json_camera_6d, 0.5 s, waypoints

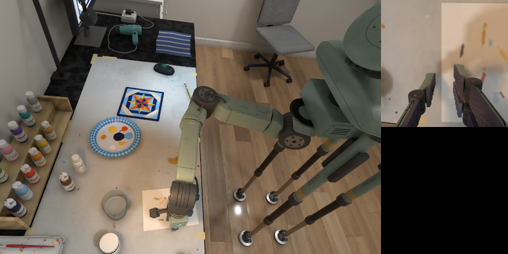R -60 335 842, -16 62 77, -16 -79 60, 25. Camera 907, 14 -61 -78
{"arm": {"position": [-0.060, 0.335, 0.842], "rotation": [-0.975, 0.028, -0.222, -0.158, -0.788, 0.595], "gripper": 0.025}}

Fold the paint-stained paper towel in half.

{"arm": {"position": [-0.064, 0.349, 0.856], "rotation": [-0.976, 0.028, -0.217, -0.155, -0.789, 0.594], "gripper": 0.022}}
